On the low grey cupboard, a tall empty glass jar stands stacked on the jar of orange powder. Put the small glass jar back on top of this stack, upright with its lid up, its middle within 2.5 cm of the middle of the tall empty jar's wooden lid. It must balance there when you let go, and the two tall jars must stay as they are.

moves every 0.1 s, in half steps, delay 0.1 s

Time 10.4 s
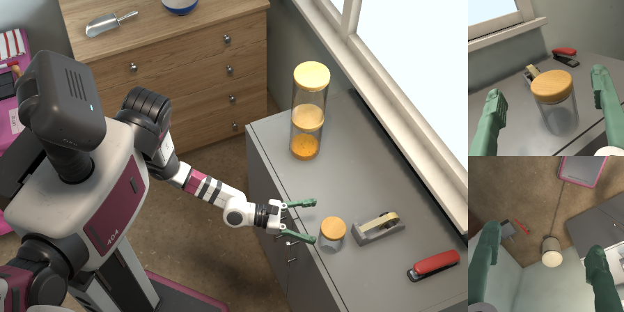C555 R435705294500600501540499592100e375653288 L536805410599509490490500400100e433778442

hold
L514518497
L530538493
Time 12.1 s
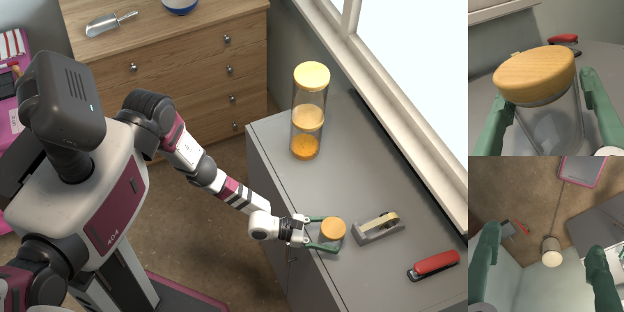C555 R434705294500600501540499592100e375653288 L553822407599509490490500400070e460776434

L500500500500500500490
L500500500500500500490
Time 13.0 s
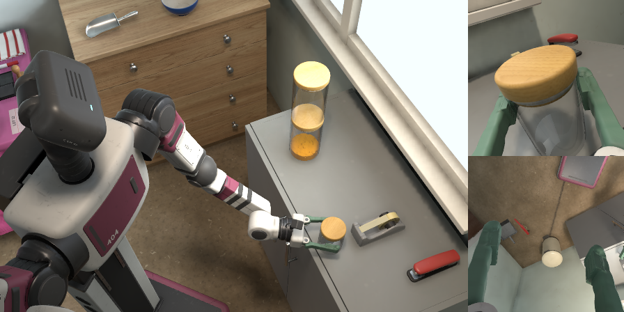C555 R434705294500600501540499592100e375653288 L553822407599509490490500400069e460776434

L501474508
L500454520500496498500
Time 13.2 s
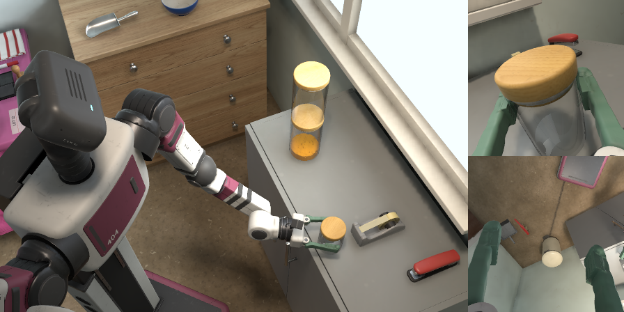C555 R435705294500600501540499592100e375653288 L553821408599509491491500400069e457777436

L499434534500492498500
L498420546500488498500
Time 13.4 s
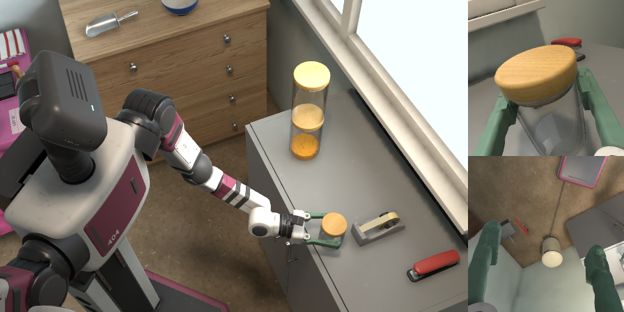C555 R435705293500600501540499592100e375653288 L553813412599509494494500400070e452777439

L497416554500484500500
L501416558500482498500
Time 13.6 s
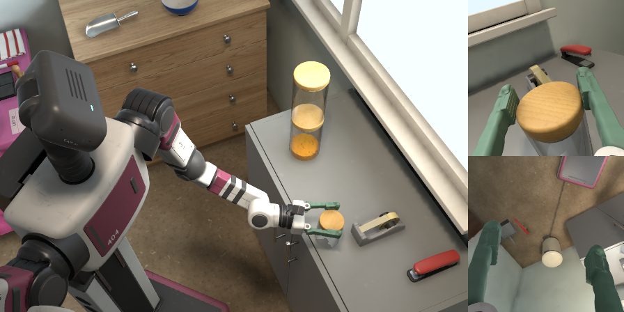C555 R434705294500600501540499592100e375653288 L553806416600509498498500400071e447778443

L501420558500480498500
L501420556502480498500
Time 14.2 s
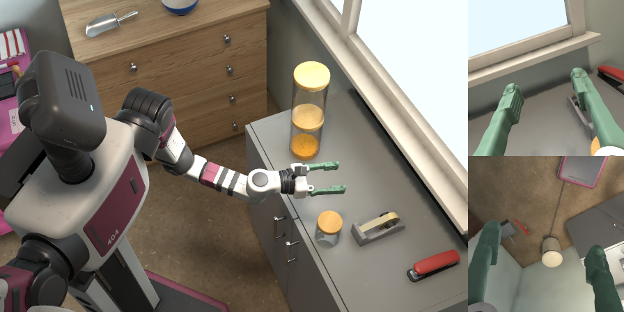C555 R434705294500600501540499592100e375653288 L553782432599509514514500401060e443778445

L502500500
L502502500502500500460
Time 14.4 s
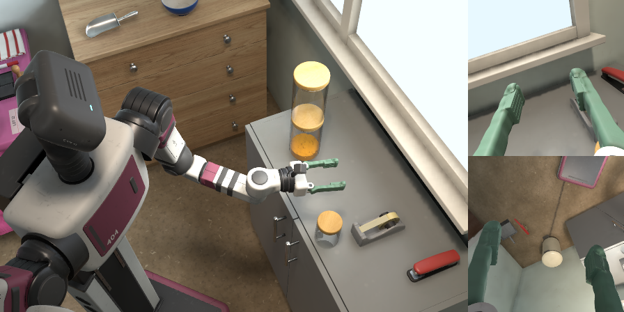C555 R434705294500600501540499592100e375653288 L553782433598508515515499401050e443778445

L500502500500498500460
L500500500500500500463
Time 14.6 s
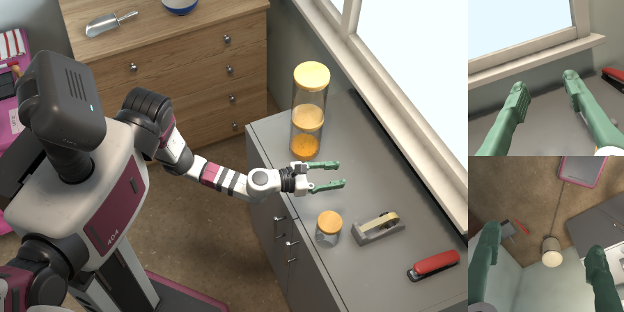C555 R435705294500600501540499592100e375653288 L553782433598508515516500401033e443778444

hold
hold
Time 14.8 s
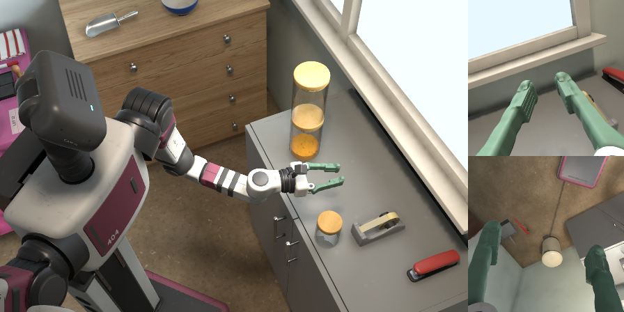C555 R434705294500600501540499592100e375653288 L553782432598508515515500401015e443778445

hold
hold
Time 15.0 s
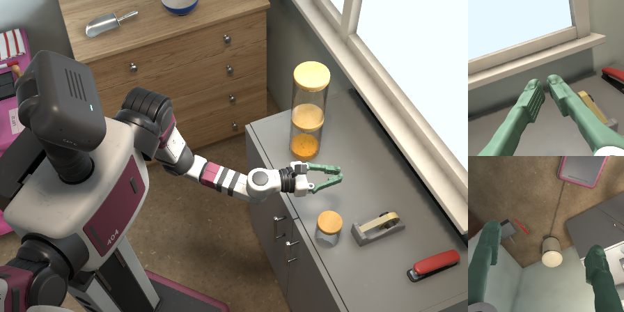C555 R434705294500600501540499592100e375653288 L553782432598508515515500401000e443778445

L489514487500500500540
L476528474500502498540
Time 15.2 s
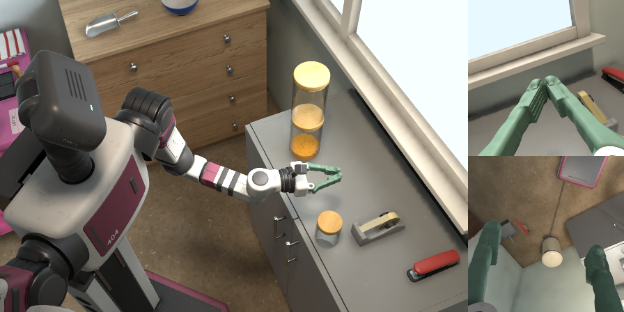C555 R435705294500600501540499592100e375653288 L553782432598508515515500401000e442778444

L463538461500506496540
L454544454498510496540
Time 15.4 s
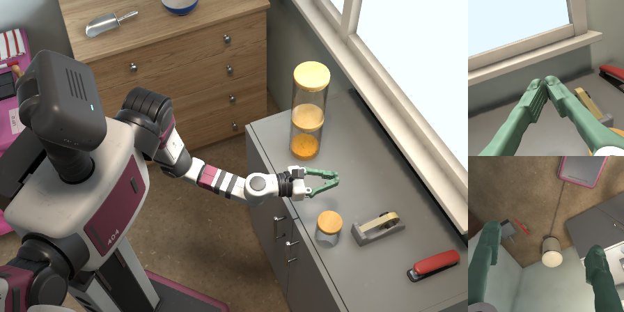C555 R435705294500600500540499592100e375653288 L549786429599507514514500401000e439778442

L450550452496512496540
L454554456496512496540
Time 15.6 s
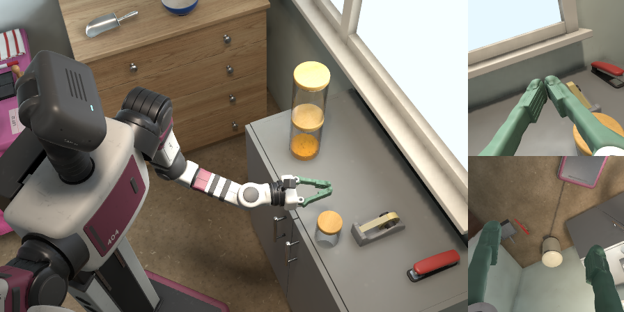C555 R434705293500600501540499592100e375653288 L544791423599506511511499401006e434778441

L462554459498512496540
L471552464502512496540
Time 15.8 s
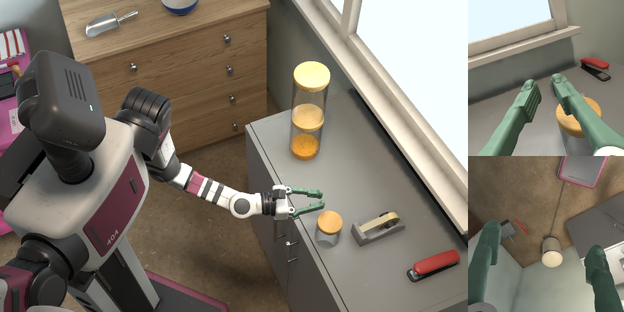C555 R434705294500600501540499592100e375653288 L539797418600504507507497400024e432779440

L479540472504510498540
L488528477504506498540
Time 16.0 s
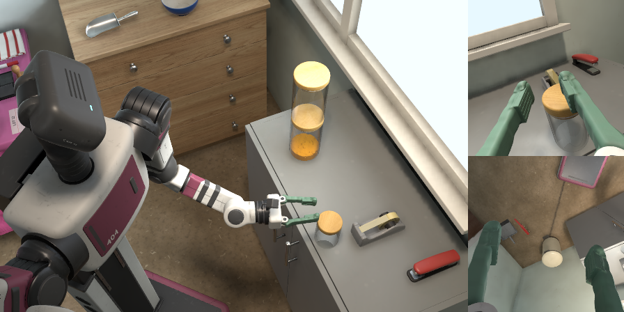C555 R434705294500600501540499592100e375653288 L536803415600503503503498400041e432779439

L495514486502504498540
L498504496500502500540
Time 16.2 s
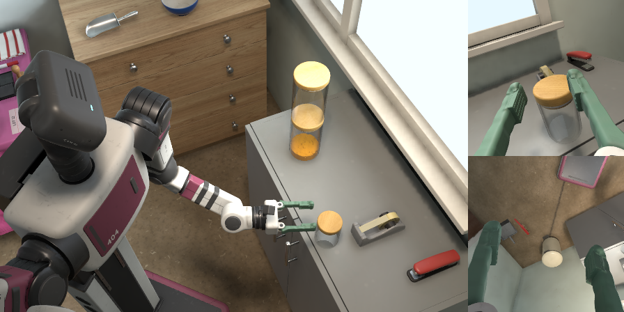C555 R435705294500600501540499592100e375653288 L535805412600501502502500400059e432779438

L500500500500502502536
hold
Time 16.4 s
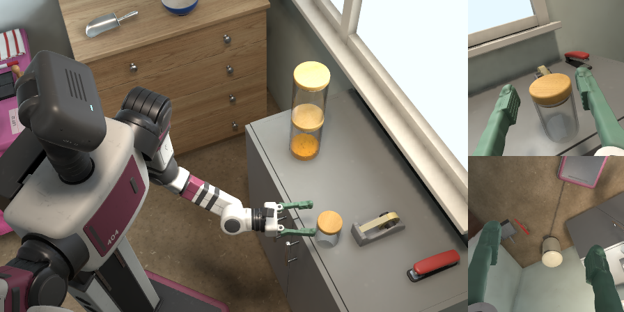C555 R434705293500600501540499592100e375653288 L535806412600502501501500400077e432779438

L500500502
hold
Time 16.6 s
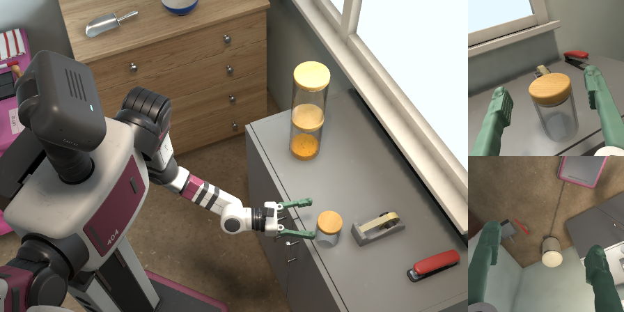C555 R434705294500600501540499592100e375653288 L535805412600502500500500400095e432779438

hold
hold
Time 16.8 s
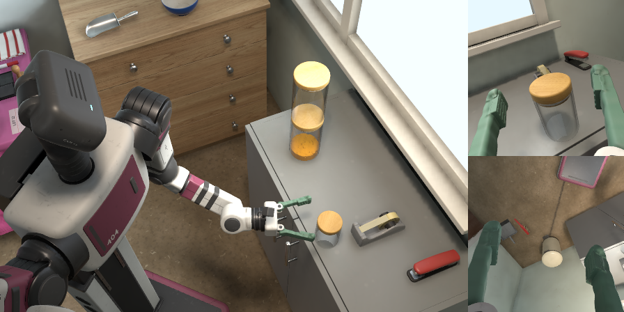C555 R434705294500600501540499592100e375653288 L535806412600502500500500400100e432779439

L502502500
L514518501
L530534499
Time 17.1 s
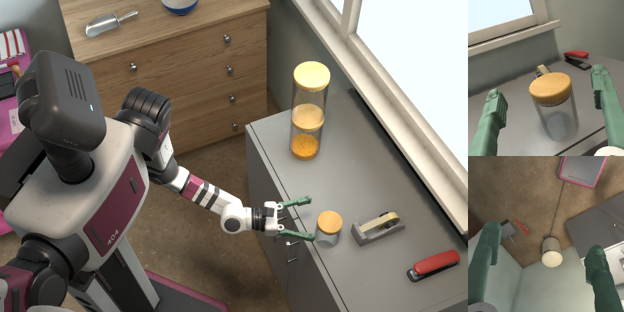C555 R434705294500600501540499592100e375653288 L535806412600502500500500400100e434779438

L540544499
L544550500
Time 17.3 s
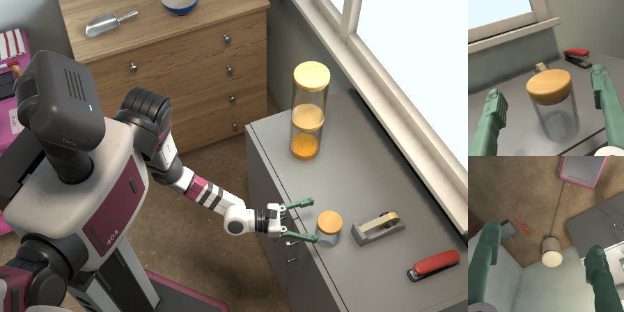C555 R434705294500600501540499592100e375653288 L539811412600502500500500400100e441779437

L544546500
L540536499
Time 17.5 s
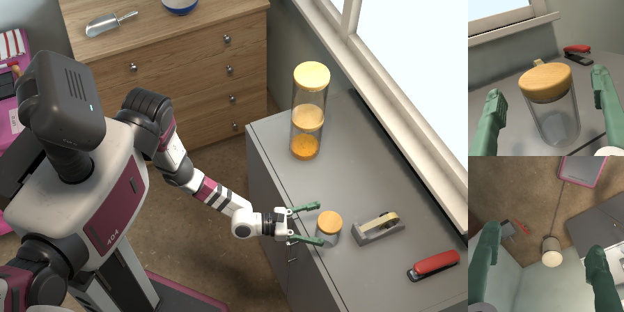C555 R435705294500600501540499592100e375653288 L544816412600501500500500400100e450778435

L530526499
L520518500500498502486
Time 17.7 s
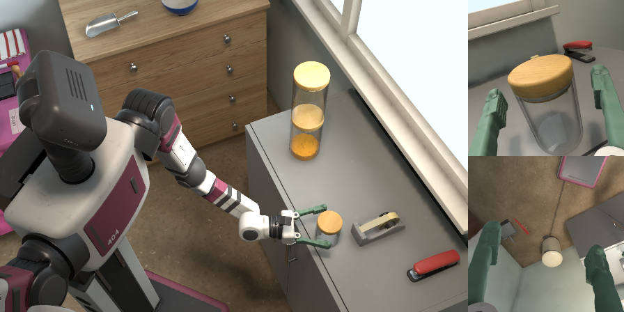C555 R435705294500600501540499592100e375653288 L549820412600501500500500400100e457777433

L512510501
L506506501
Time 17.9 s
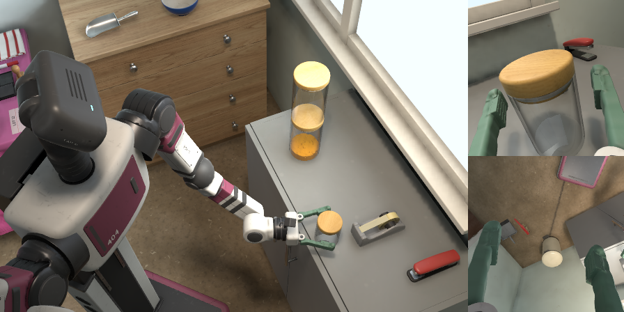C555 R435705293500600501540499592100e375653288 L551821412600502501501500400100e460776432

hold
L500500500
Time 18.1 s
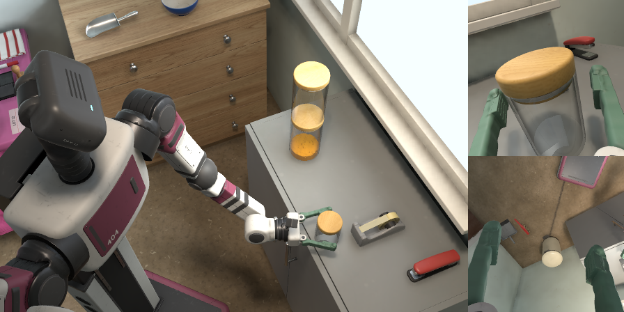C555 R434705294500600501540499592100e375653288 L551822412600502501501500400091e461776432

L500500500500500500460
L500500500500500500460
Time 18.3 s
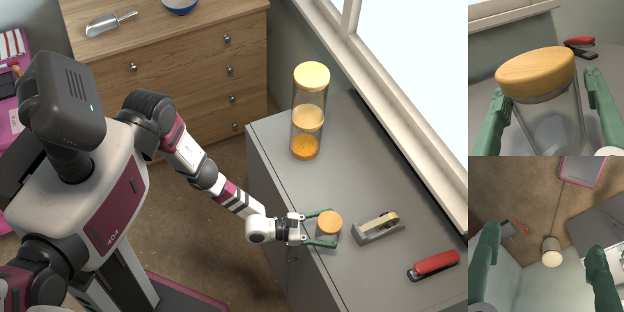C555 R434705294500600501540499592100e375653288 L551822412600502501501500400085e461776432

L500498500500500500460
L500500500500500500460
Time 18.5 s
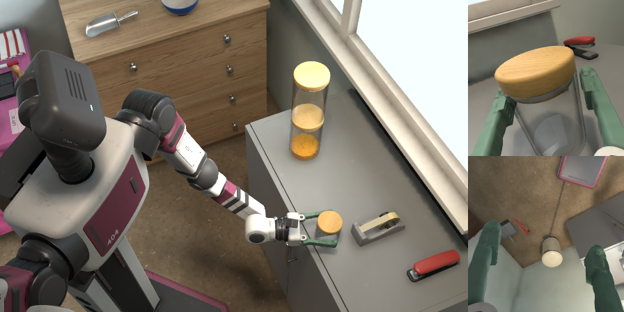C555 R434705294500600501540499592100e375653288 L551822412600502501501500400070e460776432

L500500500500500500490
L500500500500500500490
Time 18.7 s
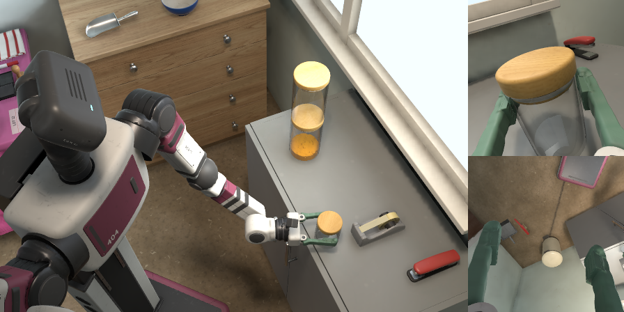C555 R434705294500600501540499592100e375653288 L551822412600502501501500400069e461776432

L500500500500500500490
hold
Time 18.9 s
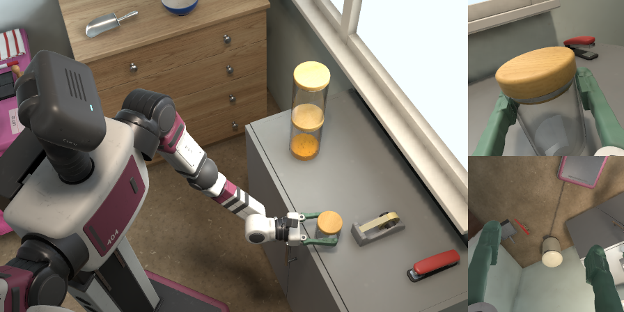C555 R434705294500600501540499592100e375653288 L551822412600502501501500400069e461776432

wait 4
L500492502
L500480504
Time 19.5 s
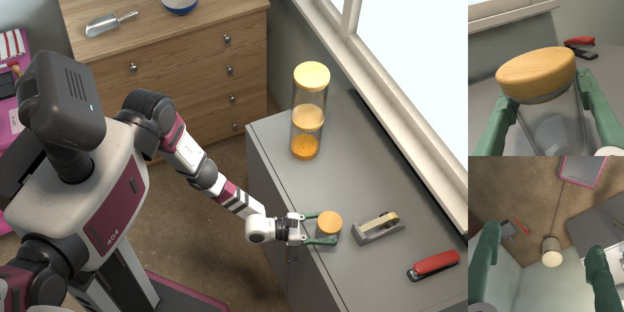C555 R435705294500600501540499592100e375653288 L551821413600502501501500400069e460776432

L501462512500496498500
L500446522500492498500
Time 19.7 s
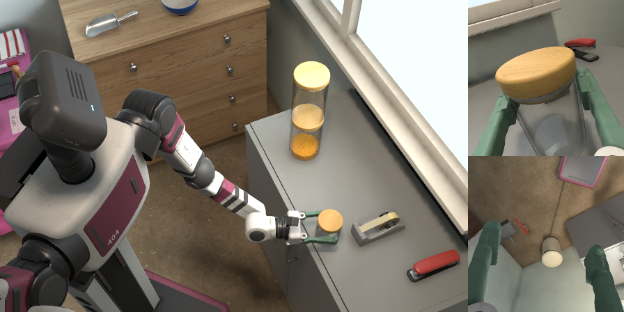C555 R435705294500600501540499592100e375653288 L551818414600502502502500400069e456777434

L501428534500490500500
L502414544502486500500
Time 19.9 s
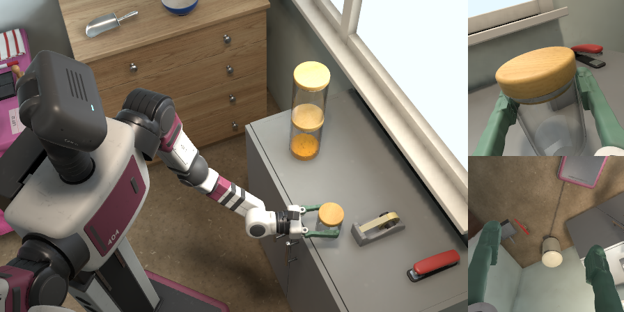C555 R435705294500600501540499592100e375653288 L551810417600503506506500400069e451778438

L502408550502482498500
L505406554500480496500
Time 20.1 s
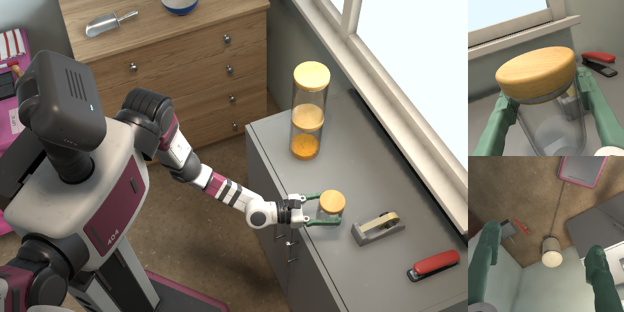C555 R434705294500600501540499592100e375653288 L552800423599503512512500401069e446778440

L505406556500480496500
L503406556500480498500
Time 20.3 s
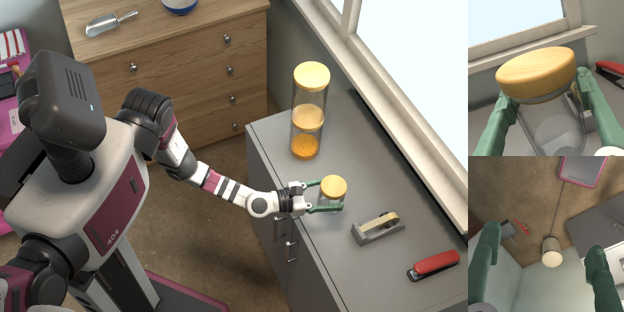C555 R435705294500600501540499592100e375653288 L552790429598503519519500402069e444778442

L501406554502478498500
L500406552502478498500
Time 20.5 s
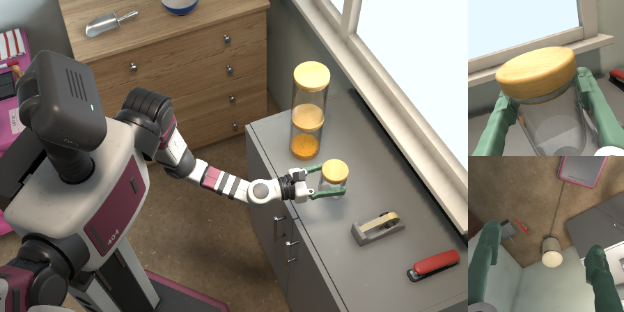C555 R435705294500600501540499592100e375653288 L552780435597503526526500403069e444778443

L500406552500478498500
L501406554500478498500
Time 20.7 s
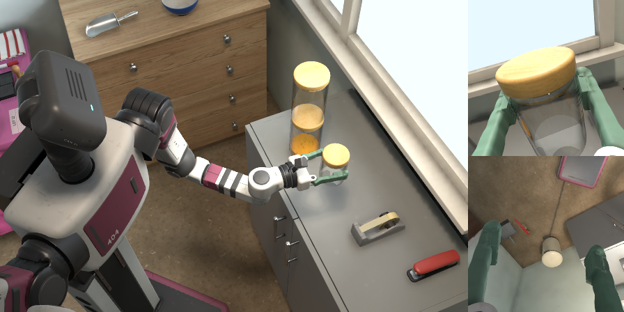C555 R435705294500600501540499592100e375653288 L552770441594502533533500406069e445778444

L498406552502476498500
L496406552502476498500
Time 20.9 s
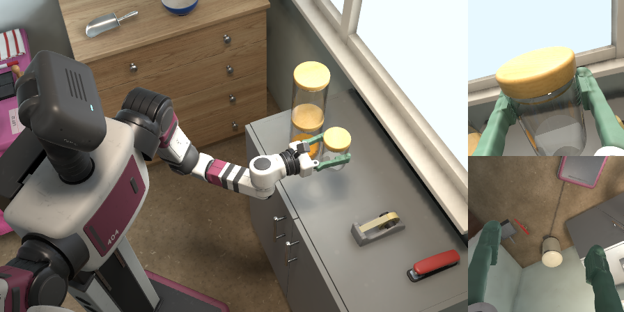C555 R435705294500600501540499592100e375653288 L552760447592502540540500408069e449777446

L496406552500476500500
L495404555500476500500
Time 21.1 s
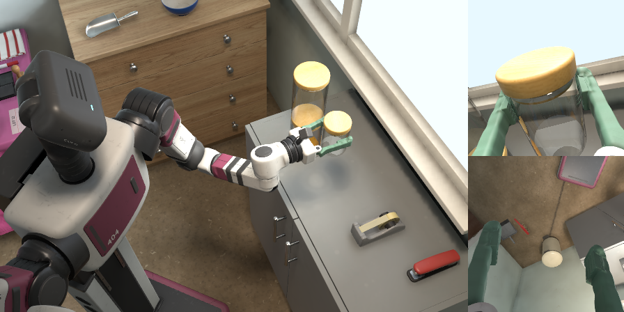C555 R435705294500600501540499592100e375653288 L552750452588503547547500412069e455775449

L491408557500476498500
L487410563500474498500
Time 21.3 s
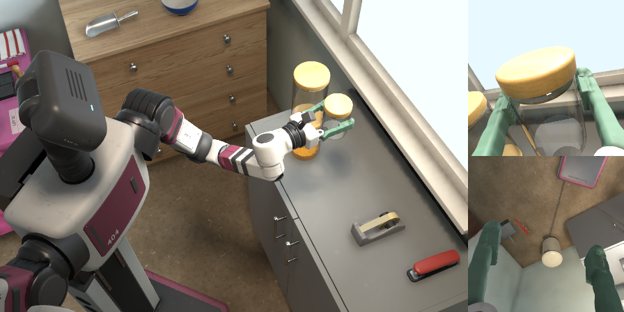C555 R435705294500600501540499592100e375653288 L551740458584503554554500416069e461771454

L482418572500472498500
L477430580502470498500
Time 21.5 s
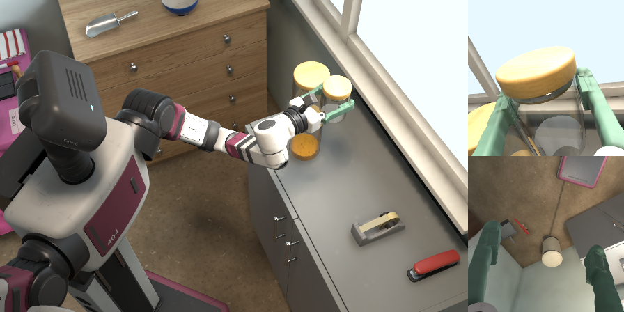C555 R435705294500600501540499592100e375653288 L550731466579503562562500421069e467765461

L474448591502470498500
L470466597500472498500
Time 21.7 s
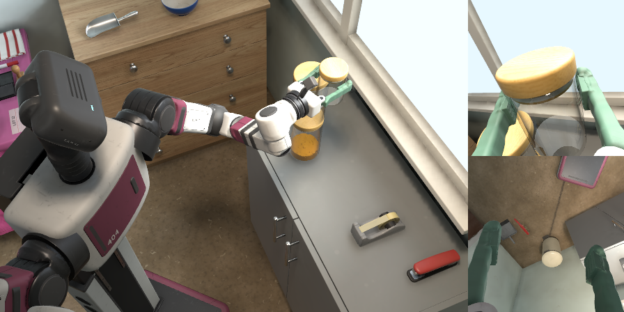C555 R435705293500600501540499592100e375653288 L547726476572502569569501428069e469757470

L470484595500474498500
L473498587500476498500
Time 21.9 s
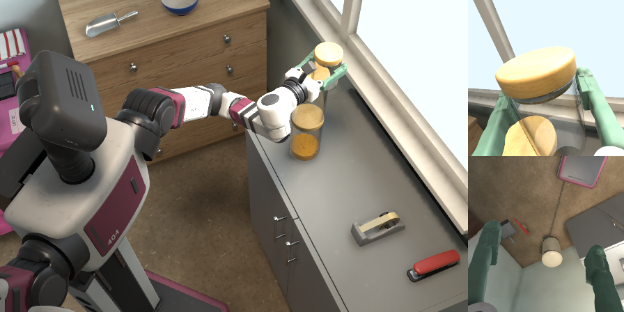C555 R435705294500600501540499592100e375653288 L544724486566503575575501434069e467748480

L480504568500482498500
L486504547500486498500
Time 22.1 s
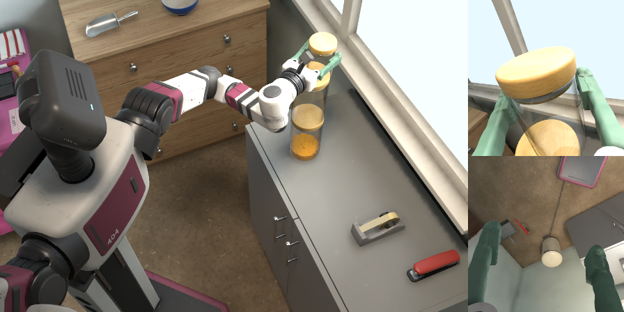C555 R435705294500600501540499592100e375653288 L542725494561503579579501439069e464741486

L492502523
hold
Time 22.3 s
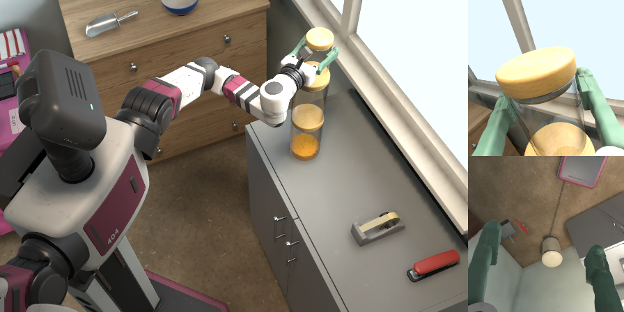C555 R435705294500600500540499592100e375653288 L541726497558503581581500442069e463739488

L498496500
hold
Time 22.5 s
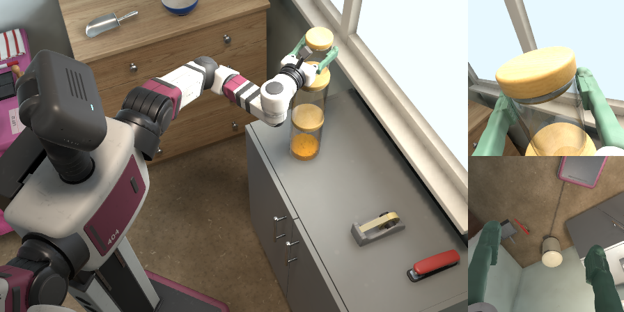C555 R435705294500600501540499592100e375653288 L541726497558502581581500442069e463739488

hold
hold
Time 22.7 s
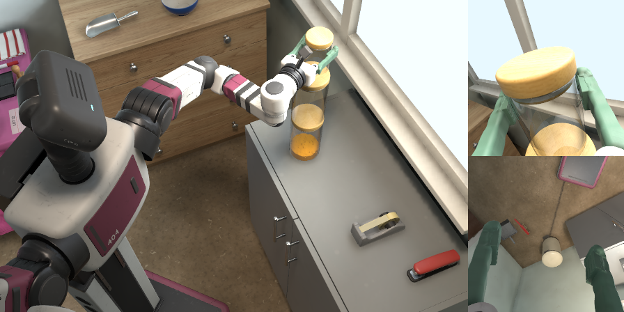C555 R435705294500600501540499592100e375653288 L541726497558502581581500442069e463739488

hold
hold
hold
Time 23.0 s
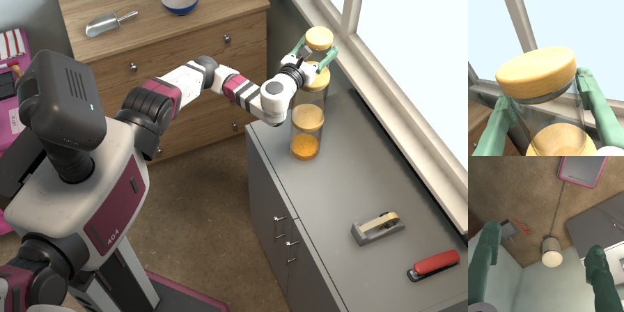C555 R435705294500600500540499592100e375653288 L541726497558502581581500442069e463739488

hold
L490508497
L484516495
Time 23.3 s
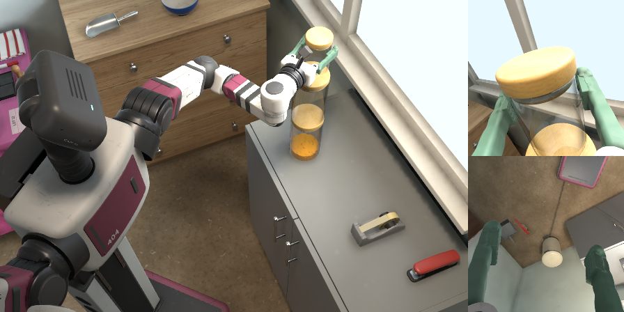C555 R435705294500600500540499592100e375653288 L541726497558502581581500442069e462740488

L488520497
L494520499
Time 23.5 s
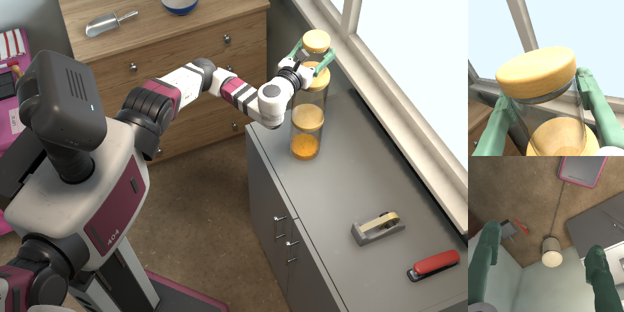C555 R435705294500600500540499592100e375653288 L539729496558502581581500442069e461742487

L496516498
L498510498
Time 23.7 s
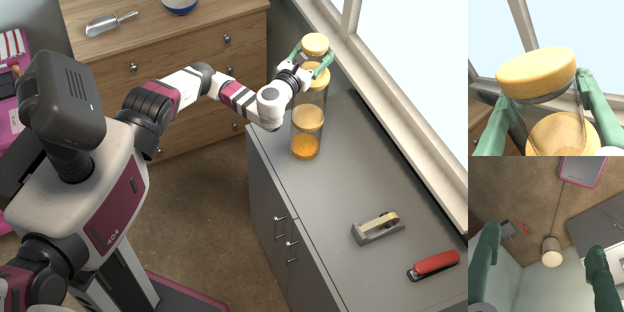C555 R435705294500600500540500592100e375653288 L539731496558502581581500442069e460744486

L500508500
L500504500
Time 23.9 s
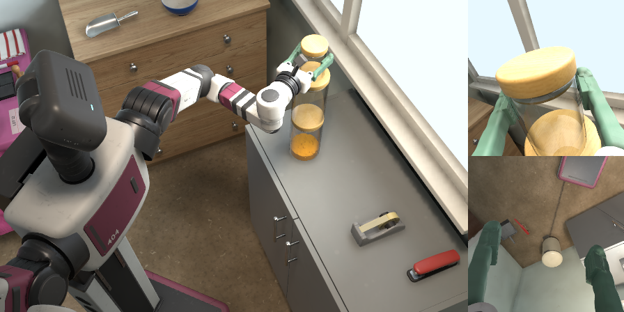C555 R435705294500600500540500592100e375653288 L539732496558502581581500442069e460745486

hold
hold
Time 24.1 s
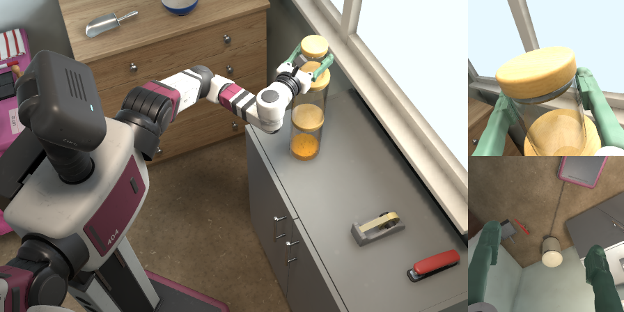C555 R434705294500600501540499592100e375653288 L539732496558502581581500442069e460745486

hold
L500502500500500500521
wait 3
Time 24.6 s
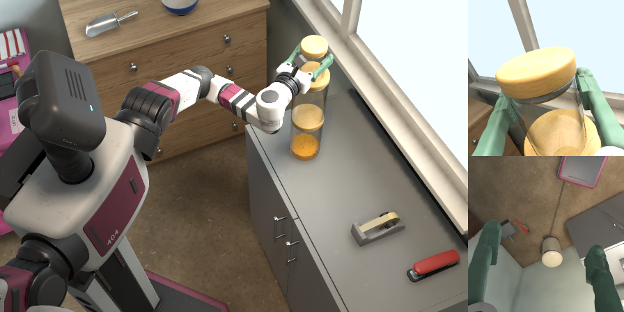C555 R434705293500600501540499592100e375653288 L539732496558502581581500442069e459745486

hold
hold
